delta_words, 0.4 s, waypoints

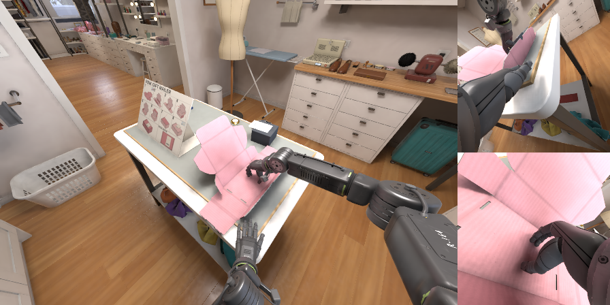R 113 578 464, 1 100 -1, -64 1 77, 42, tips 13 13 105, 20 67 106, 5 67 105, -8 34 56, -18 33 50. L 69 616 188, 5 97 25, -19 26 -95, 25, tips 47 -87 62, 22 -121 81, 4 -129 86, -15 -121 82, -34 -104 70. Base. Head 0 43. Camera 1402, 0 68 74, 100 0 0

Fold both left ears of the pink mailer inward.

R down 7 near 1 tipnear 1 tipright 1 open 2t500500500i500501500m500502501r500500500l500500501 L left 17 up 3 away 41 cw 2 open 1t500500500i500500500m500500500r500499499l500500501 B500500500
